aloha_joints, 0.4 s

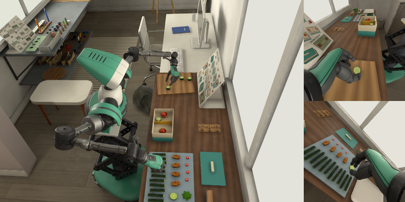R joints 51 131 -48 122 126 -43 -16, 363 -453 1057, 0 0 -100, 98 18 0, 11, tips 15 33 125, 24 60 125, 6 60 125, -10 40 66, -21 39 60. L joints 68 83 -68 80 134 -90 -56, 386 408 935, -44 -27 -86, -51 86 -1, 30, tips 15 -16 124, 15 -78 125, 6 -43 74, -10 -40 66, -21 -39 59. Torso joints 244. Base. Camera 486 -1142 2214, -12 72 -69, 99 9 -7
[1.178, 1.443, -1.188, 1.392, 2.347, -1.564, -0.971, 0.31, 0.015, -0.016, 0.124, 0.015, -0.078, 0.125, 0.006, -0.043, 0.074, -0.010, -0.040, 0.066, -0.021, -0.039, 0.059, 0.896, 2.282, -0.830, 2.128, 2.194, -0.750, -0.275, 0.12, 0.015, 0.033, 0.125, 0.024, 0.060, 0.125, 0.006, 0.060, 0.125, -0.010, 0.040, 0.066, -0.021, 0.039, 0.060, 0.244, 0.000, 0.000, 0.000]

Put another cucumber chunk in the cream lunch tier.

[1.226, 1.405, -1.338, 1.345, 2.369, -1.512, -1.049, 0.31, 0.015, -0.015, 0.124, 0.015, -0.077, 0.125, 0.006, -0.043, 0.074, -0.010, -0.040, 0.065, -0.021, -0.039, 0.059, 0.896, 2.281, -0.832, 2.128, 2.193, -0.748, -0.275, 0.12, 0.015, 0.033, 0.125, 0.024, 0.060, 0.125, 0.006, 0.060, 0.125, -0.010, 0.040, 0.066, -0.021, 0.039, 0.059, 0.245, 0.000, 0.000, 0.000]
